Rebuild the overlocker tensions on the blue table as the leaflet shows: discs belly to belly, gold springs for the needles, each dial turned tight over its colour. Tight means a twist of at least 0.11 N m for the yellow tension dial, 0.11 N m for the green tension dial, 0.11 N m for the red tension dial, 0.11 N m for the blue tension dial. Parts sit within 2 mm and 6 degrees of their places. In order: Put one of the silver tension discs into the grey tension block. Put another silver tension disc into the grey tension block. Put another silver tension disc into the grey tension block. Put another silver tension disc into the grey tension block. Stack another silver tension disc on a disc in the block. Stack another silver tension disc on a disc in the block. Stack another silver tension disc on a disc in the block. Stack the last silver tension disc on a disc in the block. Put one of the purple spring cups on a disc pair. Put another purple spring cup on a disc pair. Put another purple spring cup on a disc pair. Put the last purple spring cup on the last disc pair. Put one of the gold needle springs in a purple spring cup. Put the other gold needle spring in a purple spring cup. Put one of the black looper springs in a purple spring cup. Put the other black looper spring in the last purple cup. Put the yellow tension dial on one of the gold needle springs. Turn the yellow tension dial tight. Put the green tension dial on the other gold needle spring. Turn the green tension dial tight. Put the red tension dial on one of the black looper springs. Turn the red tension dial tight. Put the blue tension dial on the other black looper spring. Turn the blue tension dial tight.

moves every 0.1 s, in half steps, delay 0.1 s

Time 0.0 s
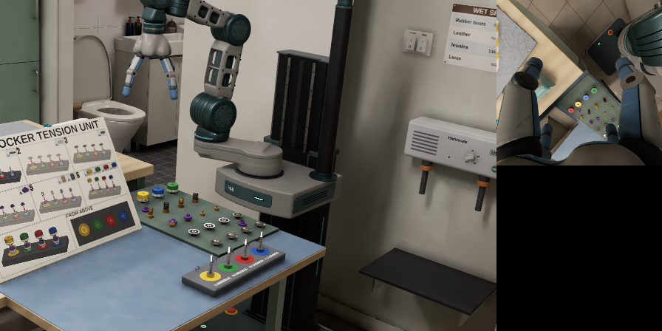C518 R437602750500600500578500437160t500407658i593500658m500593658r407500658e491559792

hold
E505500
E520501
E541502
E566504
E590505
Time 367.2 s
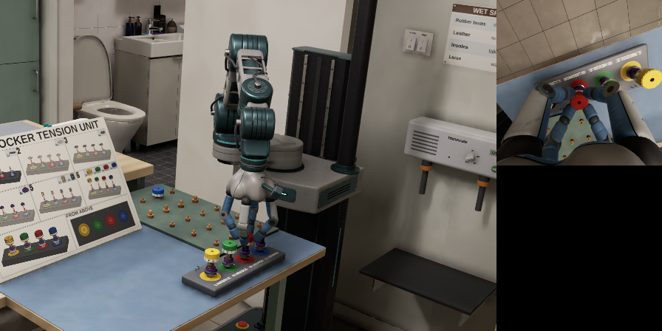C518 R511654620500600500408500540026t500477657i523500658m500523658r477500658e504561686

R500498500500610500500
R500498500500592500500
R500500500500570500500
R500498500500538500500
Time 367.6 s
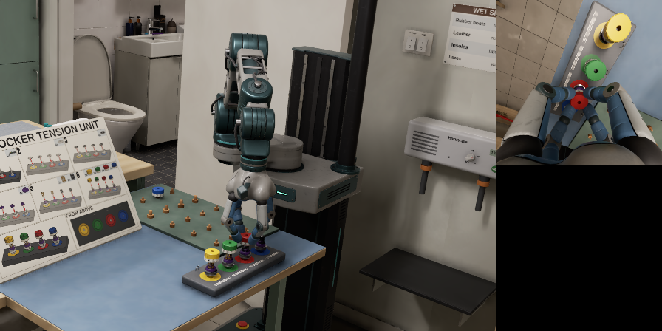C518 R511654620500600500458500591026t500477657i523500658m500523658r477500658e504560686

hold
R500498500500502500500
hold
hold
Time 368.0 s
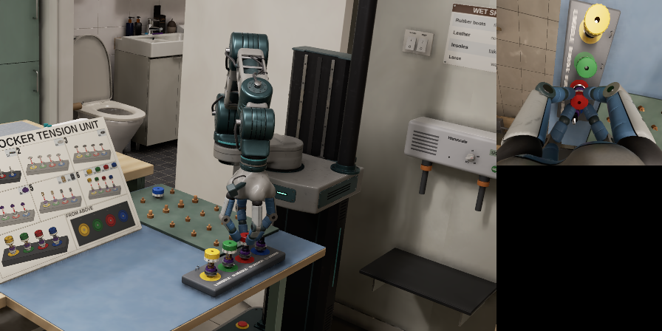C518 R511654620500600500468500595027t500477658i523500658m500523658r477500658e504560686

Rt500503499i495500498m500495498r505500498
Rt500499500i501500500m500500501r499500500
Rt500498500i502500500m500502500r498500500
Rt500496500i504500500m500504500r496500500
Rt500495500i505500500m500506499r495500500
Rt500496500i504500500
Rt500498500i502500500m500502500r498500500
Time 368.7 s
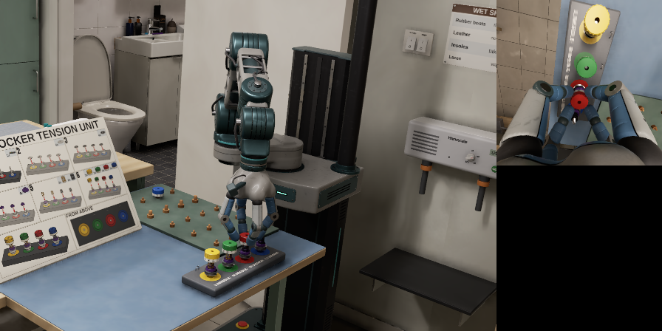C518 R511653620500600500468500595038t500471658i528500658m500528658r472500658e504560686

hold
R499500502500486500500
R499500502500462500500
R500500500500434500500
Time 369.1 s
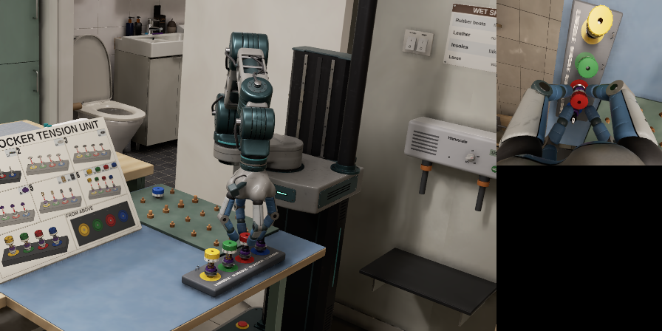C518 R511653620500600500457500590039t500471658i529500658m500529658r471500658e504560686

R500500500500408500500
R500500500500394500500
R500500500500388500500e496510505
R500500500500388500500
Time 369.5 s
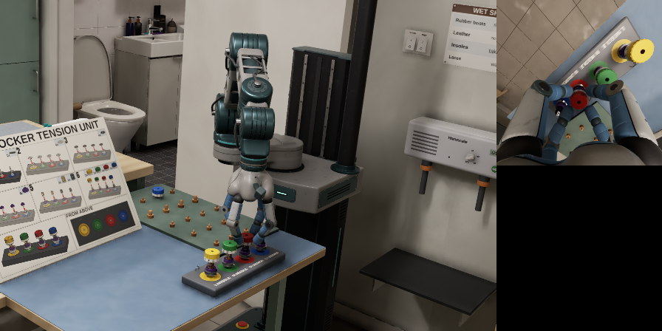C518 R511653620500600500408500539039t500471658i529500658m500529658r471500658e504561686

R499500502500388500500
R500500500498388499500
R500500500500388500500
R500500500500388500500
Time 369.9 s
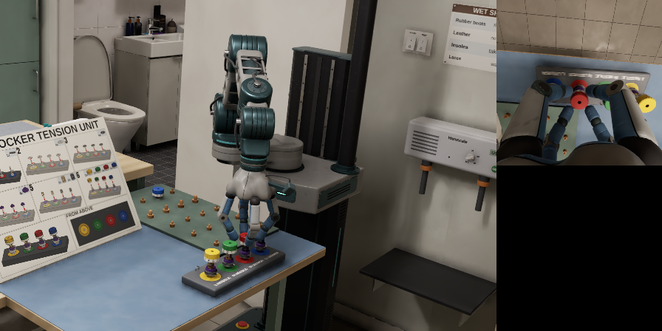C518 R511653620500600500408500461039t500471658i529500658m500529658r471500658e503562687

R501500498500386500500
R500500500500386500500
R500500500500388500500e496508505
R500500500500388500500
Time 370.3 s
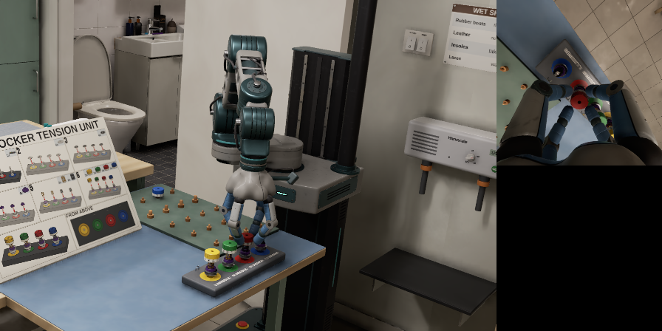C518 R511653620500600500466500406039t500471658i529500658m500529658r471500658e503563687

R499500502500388500500
R500500500500388500500
R500500500500388500500
R500500500500388500500
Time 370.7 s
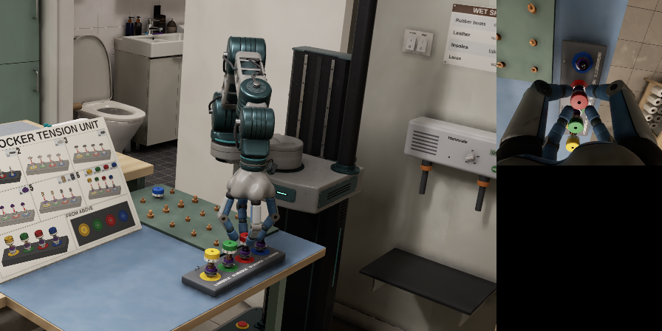C518 R511653620501600500545500411039t500471658i529500658m500529658r471500658e503563687

R500500500499388502500
R500500500499388502500e499508504
R499500502500388500500
R499500502500386500500
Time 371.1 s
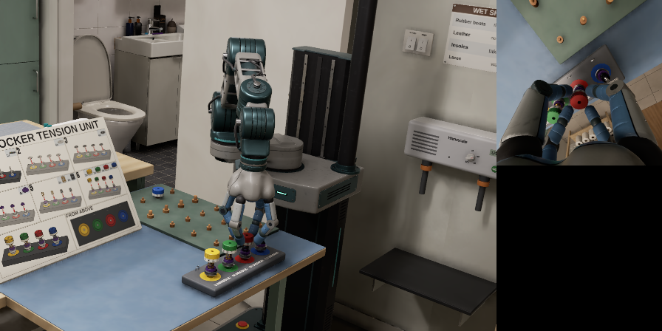C518 R511653620500600500596500471039t500471658i529500658m500529658r471500658e502564687

R501500498500386500500
R503500500499388502500
R500500500499388502500
R500500500500388500500
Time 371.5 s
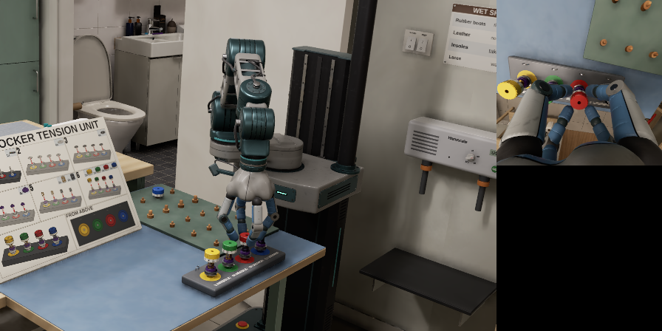C518 R511654620500600500587500550039t500471658i529500658m500529658r471500658e503564687

R500498500500388500500e499506502
R500500500500398500500
R499500502500418500500
R500500500500446500500
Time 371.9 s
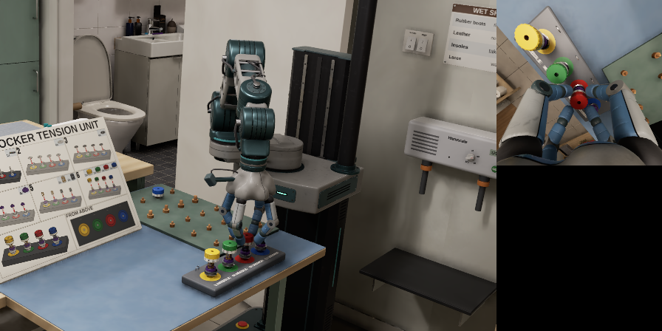C518 R511653620500600500532500595039t500471658i529500658m500529658r471500658e502565687

R500500500500474500500
hold
hold
hold
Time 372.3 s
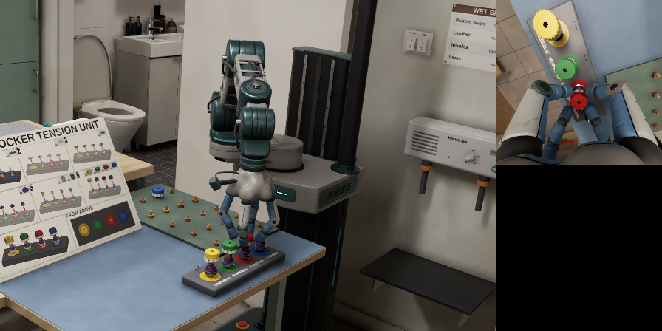C518 R511653620500600500521500598039t500471658i529500658m500529658r471500658e502565687

hold
Rt500506500i494500500m500493500r506500500
hold
Rt500506500i494500500m500493500r506500500
Ri494500499m500493499r506500499
R500502500t500502499i498500499m500496499r503500499
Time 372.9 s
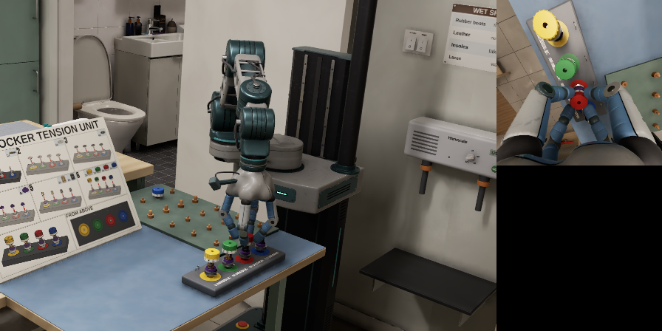C518 R511654620500600500521500598027t500476658i523500658m500523659r476500658e502565687

R500502500t500505498i494500497m500492496r507500497
Rt500508496i490500495m500488494r511500495
hold
R500500500500514500500t500507497m500489495
R500500500500538500500
R500500500500568500500
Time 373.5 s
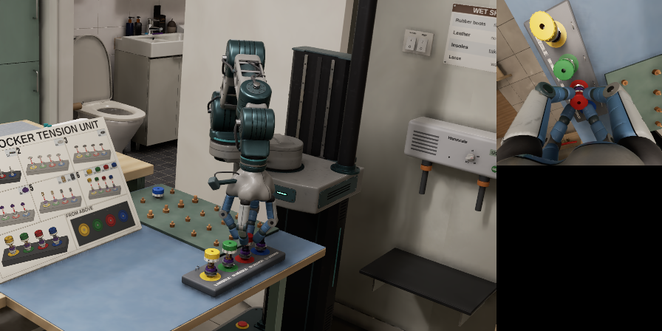C518 R511654620500600500533500594026t500477657i522500657m500522658r477500658e502565687

R500500500500592500500
R500500500500608500500e499504502
R500500500500614500500
R500500500500614500500
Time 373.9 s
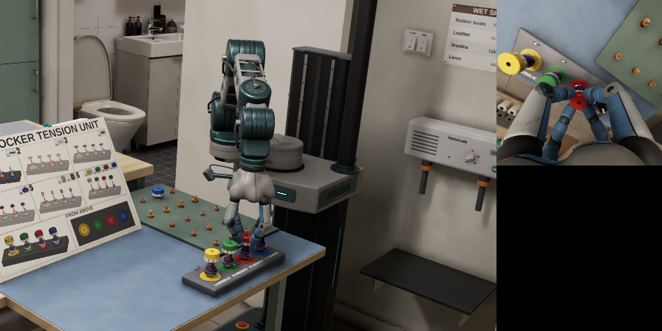C518 R511654620501600500588500548026t500477657i522500657m500522658r477500658e502565688

R500500500500614500500
R500500500500614500500
R500500500500614500500
R500500500502612501500
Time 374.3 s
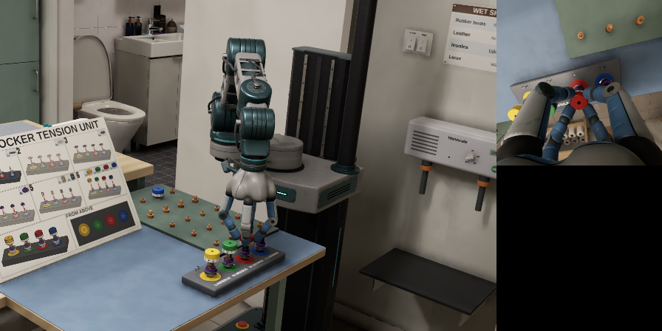C518 R511654620500600499595500469026t500477657i522500657m500522658r477500658e503564687

R497500500501614498500e497504498
R499500502501614498500
R499498502500614500500
R499500502500614500500
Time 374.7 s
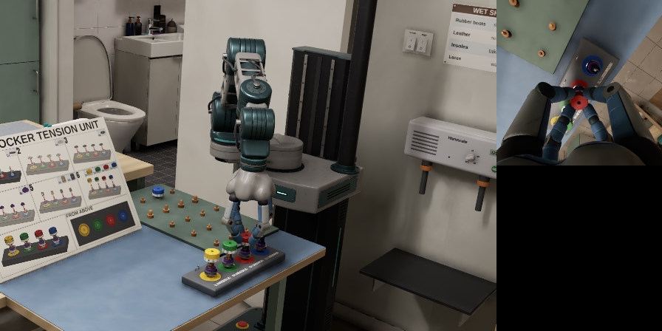C518 R511654620500600500542500409026t500477657i523500657m500522658r477500658e503563687

R499500502500614500500
R499498502501614498500
R499498502501614498500
R499498502500614500500e499502502
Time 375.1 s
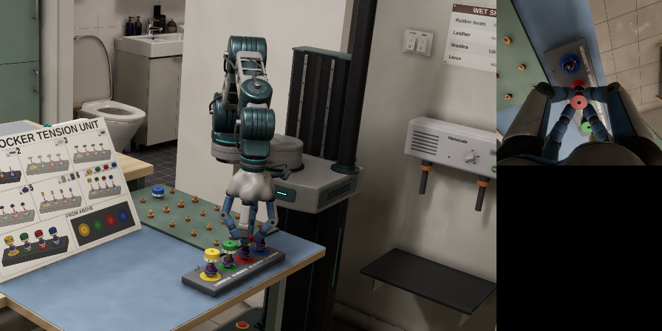C518 R511654620500600500462500408026t500477657i523500657m500522658r477500658e503562687

R499498502500614500500
R499498502500614500500
R500500500500612500500
R500498500500612500500
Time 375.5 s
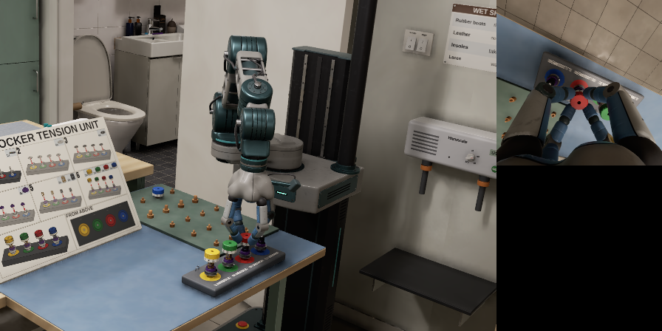C518 R511654620500600500406500465026t500477657i523500657m500522658r477500658e504562686

R499498502498614499500
R500498500498614499500
R500498500500614500500e500502500
R500498500500604500500
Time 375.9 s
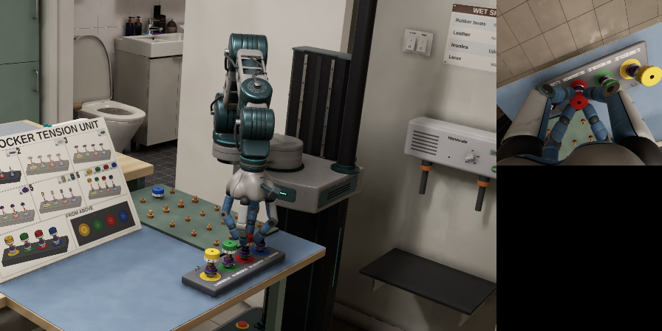C518 R511654620500600500410500544026t500477657i523500657m500522658r477500658e504561686

R500498500500584500500
R500498500500556500500
R500498500500526500500
hold
